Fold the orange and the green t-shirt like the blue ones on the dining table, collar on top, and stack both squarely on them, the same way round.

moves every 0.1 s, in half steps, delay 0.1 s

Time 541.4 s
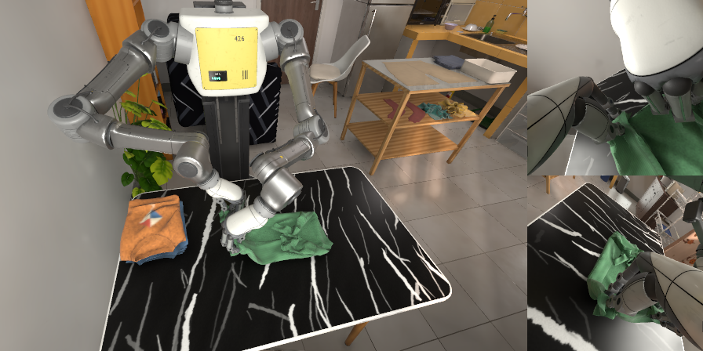C542 R477655380489599498599511502000t517542634i526555636m505555635r488551631e374589404 L484655351488599497589512544001t516463635i526446636m507445636r489448631e546617442

R531470510498502506500t507545474 L529472508499502507500t507452474
R535474511498504506500t507545474 L532474508499502507500t507452474
R538476510499504507500t507545474 L534476509498502509500t507452474
R538478510499504507500t507545474 L535478511498502509500t507452474
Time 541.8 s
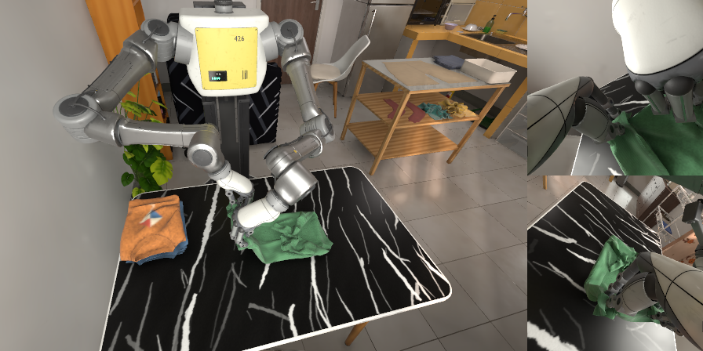C542 R484649382484599497599516499000t517542634i526555636m505555635r488551631e381586400 L491648353482598496588518543001t516463635i526446636m507445636r489448631e551617444

R538478510498504506500t507545474 L535478511498500509500t507452474
R538478510498504506500t507545474 L535480511501500508500t507452474i491527485
R538480510498504506500t506545474 L536482509499502507500t507452474
R538486510498504506500t506545474 L536484509498502509500t507452474
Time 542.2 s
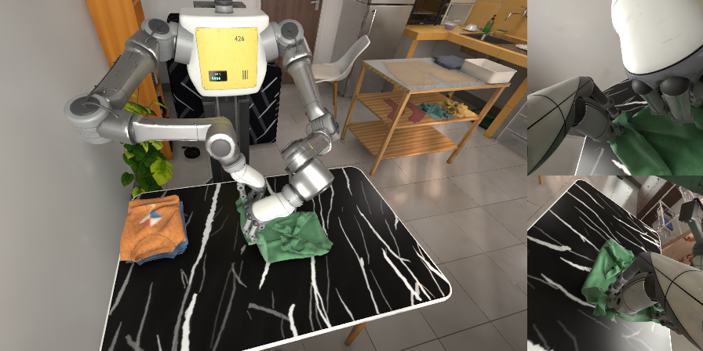C542 R492644383479598496598521496000t517542634i526555636m505555635r488551631e390584397 L498644354476597495587524543001t516463635i526446636m507445636r489448631e557617447

R540488512498504506500t506545474 L538488510500502510500t507452474
R542490511498504506500t506545474e554488490 L538492510501502508500t507452474
R542492511496504507500t506545474 L539492509499502507500t507452474
R541492510496504507500t506545474 L539492509499502507500t507452474
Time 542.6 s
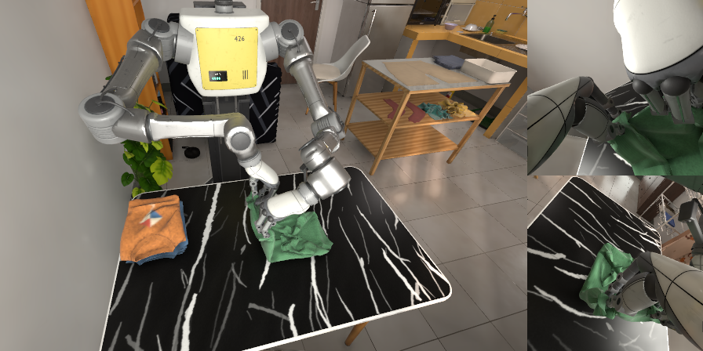C542 R501642385474596496596526492000t517542634i526555636m505555635r488551631e401582395 L506642356470595495586530541001t516463635i526446636m507445636r489448631e562618450

R541492510498504506500t506545474 L538492510499502507500t507452474
R536492509499504504500t506545474m500487493 L534492509499500507500t507452474
R519494508t506545474 L518496507499500504500t507452474
Rt506545474 Lt507452474
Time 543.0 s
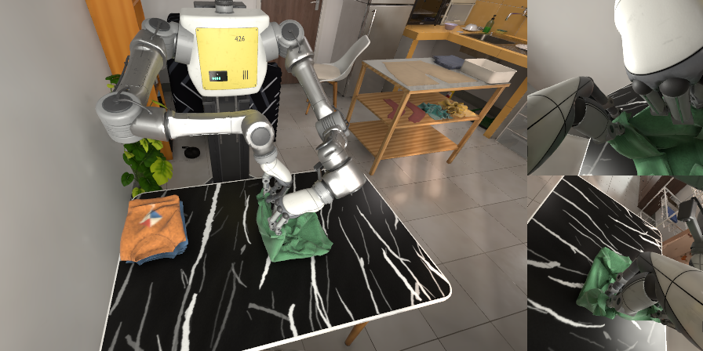C542 R508641387469595496595530490000t517542634i526555636m505555635r488551631e412581394 L513641357465593494585534540001t516463635i526446636m507445636r489448631e567618452

Rt506545474 Lt507452474
R497498500t506545474 L497496500t507452474
Rt506545474 Lt507452474
Rt506545474 Lt507452474
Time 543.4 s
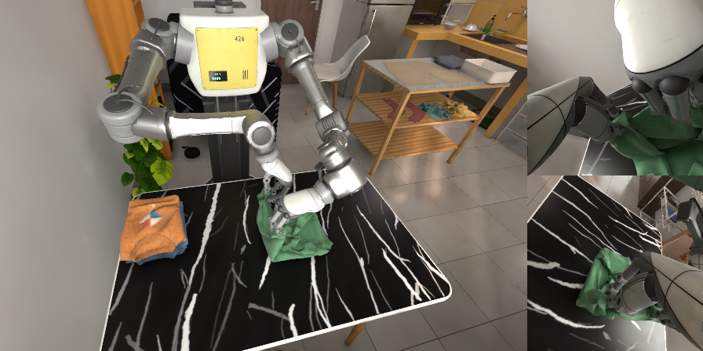C542 R509641387469595496595530489000t517542634i526555636m505555635r488551631e413581394 L514641358464593494585535540001t516463635i526446636m507445636r489448631e567618453

Rt506545474 Lt507452474
Rt506545474 Lt507452474
R503500503499500502500t506545474 L503500503t507452474
R519502505499502504500t506545474 L519502505499500504500t507452474
R535506508498504506500t506545474 L532506508499502507500t507452474
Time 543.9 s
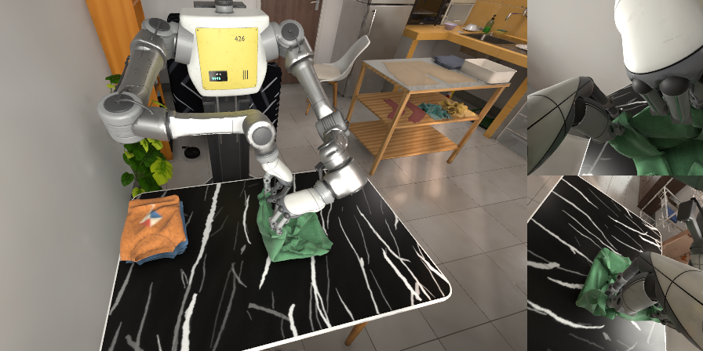C542 R509641387469595495595530489000t517542634i526555636m505555635r488551631e413581394 L514641358465593494585535540001t516463635i526446636m507445636r489448631e567618453

R541508507498504506500t506545474 L539508509501502508500t507452474
R541508507498504506500t506545474 L538508508499502507500t507452474
R539508509498504506500t506545474 L536508506498502509500t507452474
R538508508498504506500t506545474 L535510508499500507500t507452474
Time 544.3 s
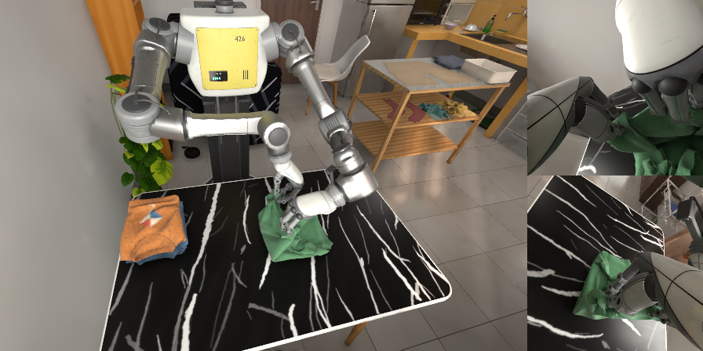C542 R517643388465594495593534487000t517542634i526555636m505555635r488551631e424581395 L521643359460591494583539539001t516463635i526446636m507445636r489448631e570618455

R536510506496502505500t506545474 L535510508499500507500t507452474
R535516508496502505500t506545474 L533514507499502507500t507452474
R533520507498502506500t506545474 L532520505499500507500t507452474
R532522505498504506500t506545474 L529522506501500506500t507452474
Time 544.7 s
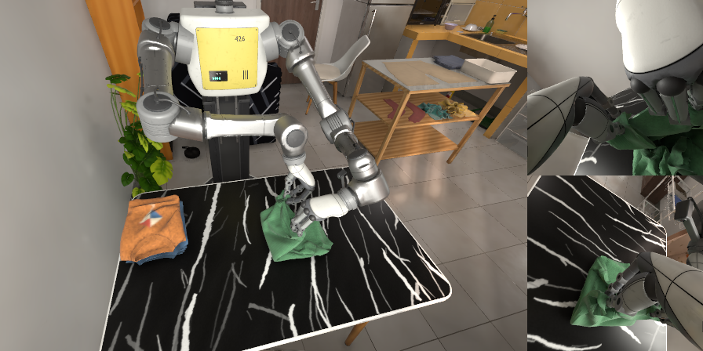C542 R525645389461592495591538484000t517542634i526555636m505555635r488551631e435581398 L529645360454589494581544538001t516463635i526446636m507444636r489448631e572618456

R532522505t506545474 L531524507501500506500t507452474
R531524507497502503500t506545474 L529522506499500507500t507452474
R528526507496502505500t506545474 L529524506499500507500t507452474
R526526506496502505500t506545474 L527526504501500506500t507452474
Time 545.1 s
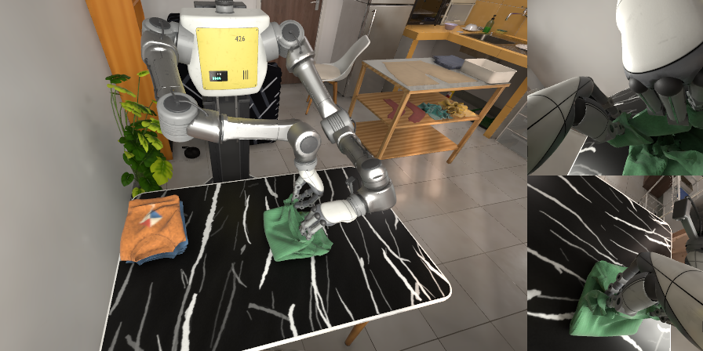C542 R533651390456590495589543482000t517542634i526555636m505555635r488551631e446583402 L537651361449586494578549538001t516462635i526446636m507444637r489448631e572618457

R525528505498502506500t506545474 L523530503501500506500t507452474
R522532505498502506500t506545474 L517532504501498506500t507452474
R519534505497502503500t506545474 L519534505501498506500t507453474
R515530504497502503500t506545474 L517528504t507453473
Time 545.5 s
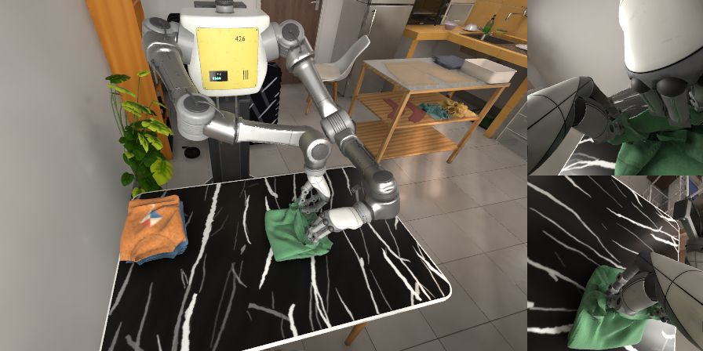C542 R538657390452587495586546480000t517542634i526555636m505555635r488551631e455586408 L542657361445583494576553538001t516462635i526446636m507444637r489448631e571617455

R507514504t506545474 L507514504t507453474
R500502503t506545474 L499502504500500500500t507453474
Rt506545474 Lt507453474
Rt506545474 Lt507453474
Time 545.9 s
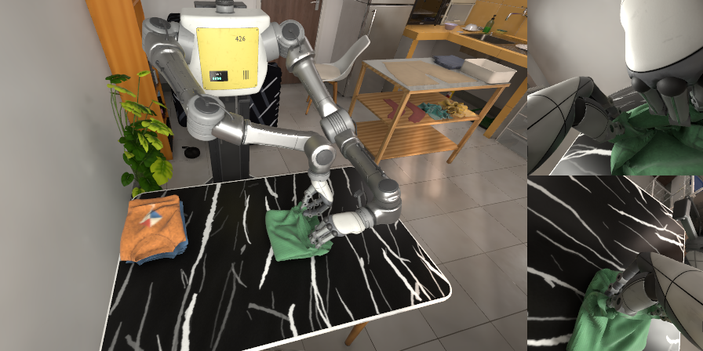C542 R542662391450586495585548478000t517542634i526555636m505555635r488551631e460588411 L545663361443582494574555539001t516462635i526446636m507444637r489448631e570615452

Rt506545474 Lt507453474
Rt506545474 Lt507453474
R497498500t506545474 L495496503t507453474
R494498501t506545474 Lt507453474
Rt506545474 Lt507453474
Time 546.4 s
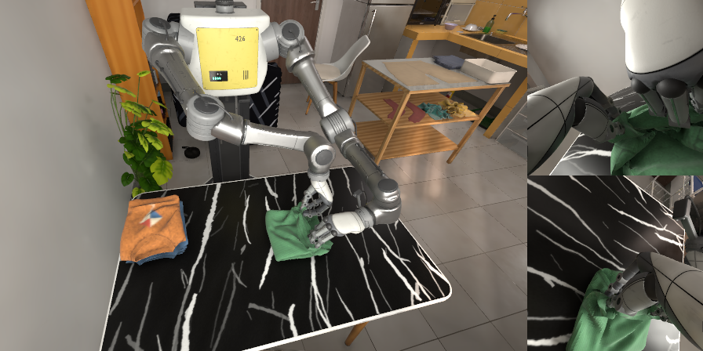C542 R541662391450586494585548478000t517542634i526555636m505555635r488551631e459588411 L545662361443582494574555539001t516462635i526446636m507444637r489448631e570615452

Rt506545474 L497496503t507453474
Rt506545474 Lt507453474
Rt506545474 Lt507453474
R500500503t506545474 L499500504t507453474
R500506503t506545474 L499506504500498500500t507453474
R502510501t506545474e512496507 L500508503t507453474
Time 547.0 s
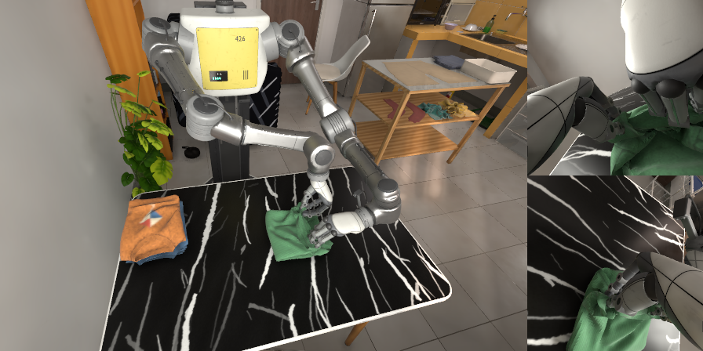C542 R541663391450586494585548478000t517542634i526555636m505555635r488551631e459588411 L545663362443582494574555539001t516462635i526446636m507444637r489448631e570615452

R502510501498502499500t506545474e513492506 L502508504502498501500t507453474
R503508503t506545474e513492506 L502508504t507453474
R502510504t506545474e513494506 L500508503501498498500t507453474
R500506503t506545474 L500504503t507453474
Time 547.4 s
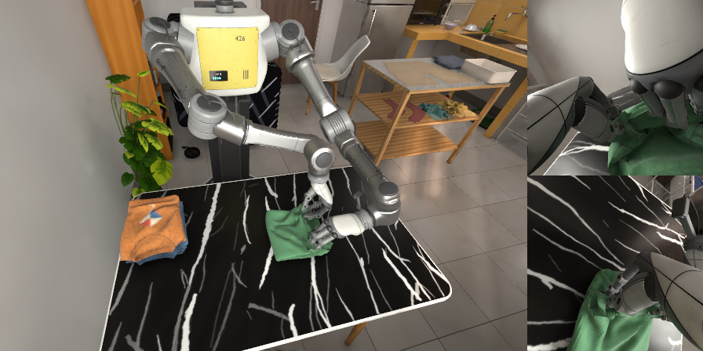C542 R542665391450586494585548478000t517542634i526555636m505555635r488551631e461587411 L546665362442581494573555540001t516462635i526446636m507444637r489448631e569615452

Rt506545474 Lt507453474
Rt506545474 Lt507453474
Rt506545474 Lt507453474
Rt506545474 Lt507453474
Rt505538480i493478489m501492495r500503500 Lt505459479i493521489m499513492r500498500
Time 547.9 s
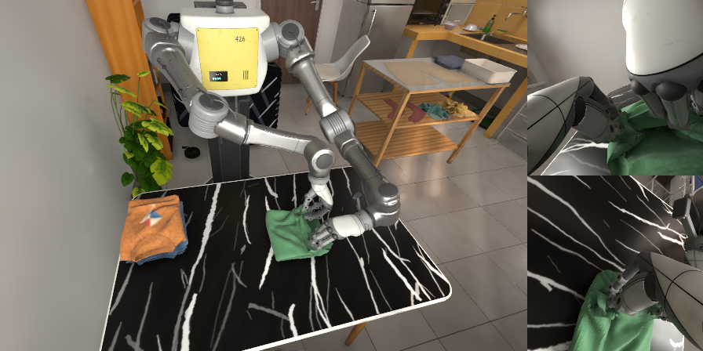C542 R543666391450587494585547477000t517542634i526555636m505555635r488551631e462586412 L546666362443582494573554541001t516462635i526446636m507444637r489448631e569615451

Rt501516492i497495496m501503498r500509500 Lt502481492i497504497m500500496r500490501
Rt498493499i500513500m501514500r500514500 Lt499502499i500488500m499488499r500484500
Rt498486500i500514499m500515501r500517501 Lt498509500i500482501m497486499r500488500
Rt497483501i499515499m500514501r500511500 Lt498512501i499484499m498487500r500490500
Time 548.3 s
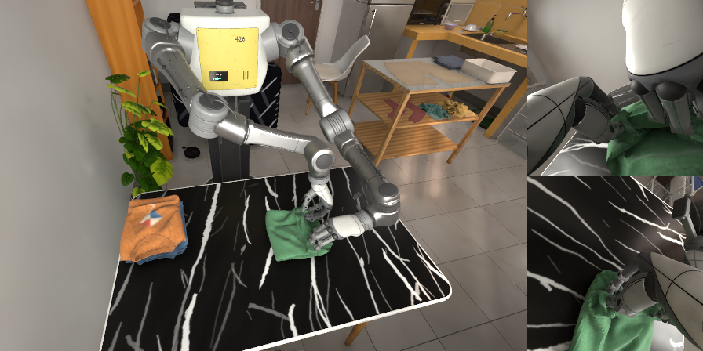C542 R543666391450587494585547477001t517543633i526560636m506561634r488560631e462586412 L546666362443582494573554541004t517460633i525441636m508438635r489438632e569615451

Rt498491501i499508500m500505501r500506500 Li499492499m499494500
Rt500498500i499502500 Lt500502500i499500499m500499500
Rt500501500m500498500 Li500502500
Lm500501500
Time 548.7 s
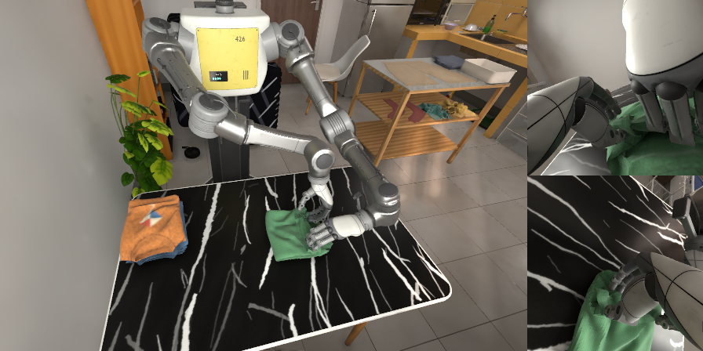C542 R543666391450587494585547477029t515528634i525573635m506573636r488571631e462586412 L546666362443582494573554541028t515471634i525427635m506427635r489428632e569615451

Ri500499500 Lm500501500
Ri500501500
Rt500505499i500498499m500499499r500497500
Rt501510498i500495499m500497499r500495500
Rt501513497i499493499m500496499
Rt499495501i500502501m500502501r500501500
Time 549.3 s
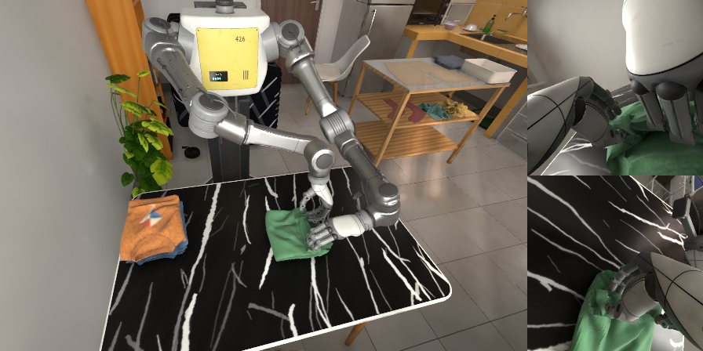C542 R543666391450587494585547477020t516534633i525570634m506570634r488569631e462586412 L546666362443582494573554541026t515471634i525428635m506428635r489428632e569615451

Rt498491502m500503501r500505500
hold
hold
hold
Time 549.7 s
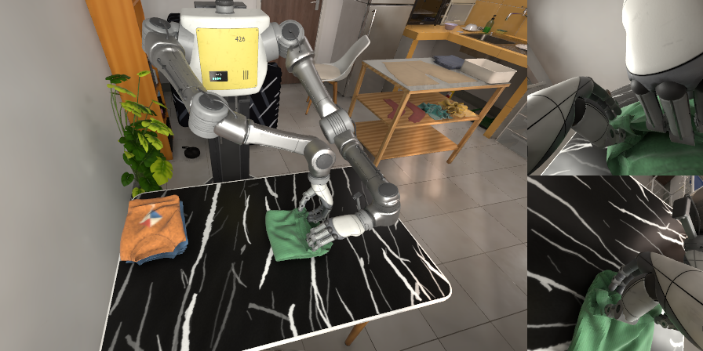C542 R543666391450587494585547477026t515530634i525572635m506572635r488572631e462586412 L546666362443582494573554541026t515471634i525428635m506428635r489428632e569615451

hold
R506490502498502499500 L505490504
R515482504498504499500e525482510 L513482506500498500500
R516478505e525474510 L516476505501498498500
R515478504498502499500e516476508 L515476507
R510474503499502494500 L509474505501498496500
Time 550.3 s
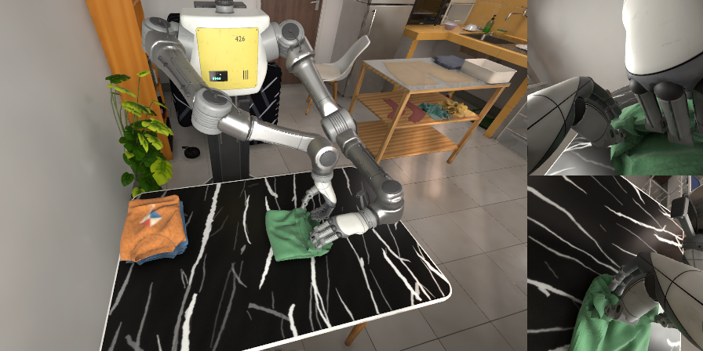C542 R545664391450587495585547476026t515530634i525572635m506572635r488572631e465583413 L549664362443582494573554542026t515471634i525428635m506428635r489428632e571614452

R509472502501500493500 L507474504501498493500
R506472502501500493500e499484494 L507472504501500493500
R506472502501500493500e499478494 L507470504501500493500
R506472502501500493500e499482494 L506470505501500493500
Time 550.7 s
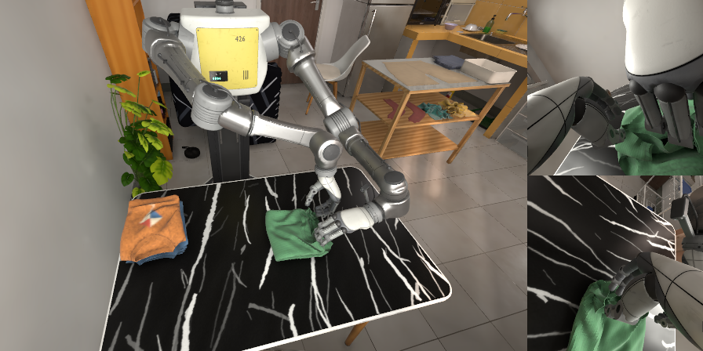C542 R548659391454588495586544475026t515530634i525572635m506572635r488572631e465579411 L551659362446584494575551543026t515471634i525428635m506428635r489428632e574615455

R506474505501500493500 L506474505
R503484503 L502484504500500497500
L499492502
hold
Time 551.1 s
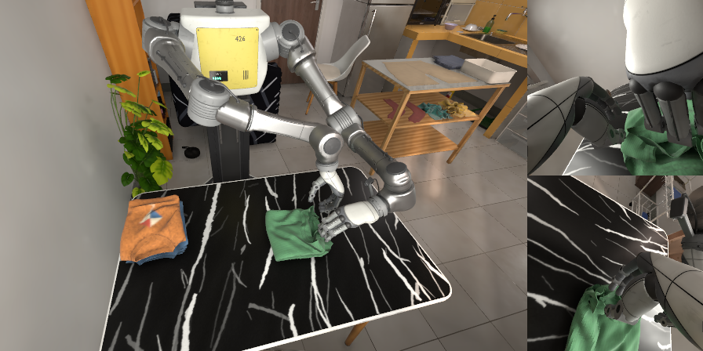C542 R550654392458591495588540475026t515530634i525572635m506572635r488572631e463575410 L553654362450586494577547543026t515471634i525428635m506428635r489428632e577614457

hold
hold
hold
R482492500499506489500
R467486499498512477500
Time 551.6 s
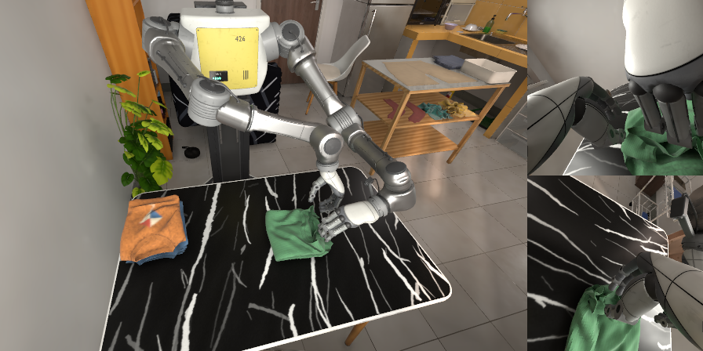C542 R550654392458591495588540475026t515530634i525572635m506572635r488572631e464575410 L553654362450587494577547543026t515471634i525428635m506428635r489428632e577614457

R458484497497516472500
R459484500499516473500
R460484501499516473500
R463484501499516473500
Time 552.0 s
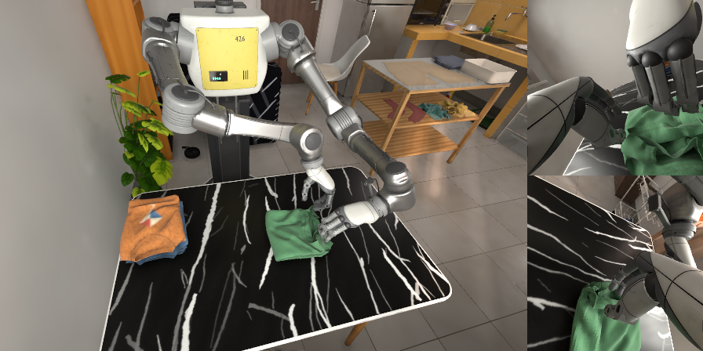C542 R545652391473596496591525466026t515530634i525572635m506572635r488572631e446577401 L553654362450587494577547543026t515471634i525428635m506428635r489428632e577614457

R462486500497514475500
R462486500497514475500
R462486500499516473500
R462488500499516473500e430538500
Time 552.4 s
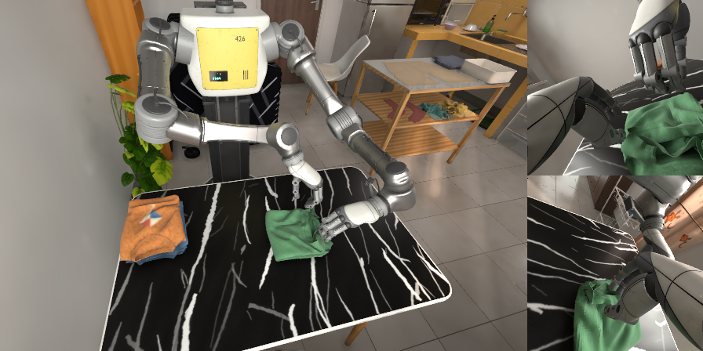C542 R537648391494600496589504455026t515530634i525572635m506572635r488572631e429584397 L553654362450587494577547543026t515471634i525428635m506428635r489428632e577614457

R454492499500520482500e441532503
R448496497501526493500
R444500496503528500500
R443502494503530503500
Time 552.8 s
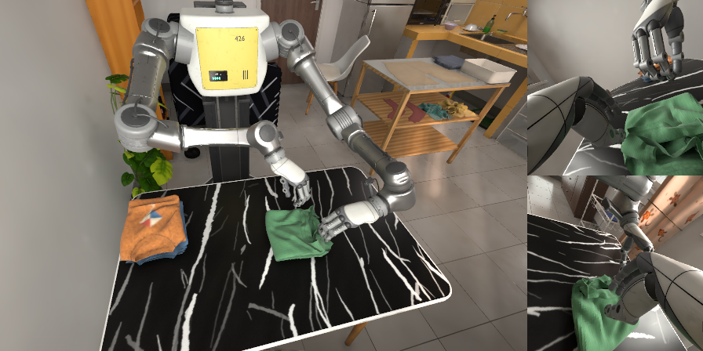C542 R528646390507600495581492441026t515530634i525572635m506572635r488572631e416591398 L553654362450587494577547543026t515471634i525428635m506428635r489428632e577614457

R441500493503530503500
R443500494503530503500
R440500495502532504500e472508503
R440500495502532504500e475504503
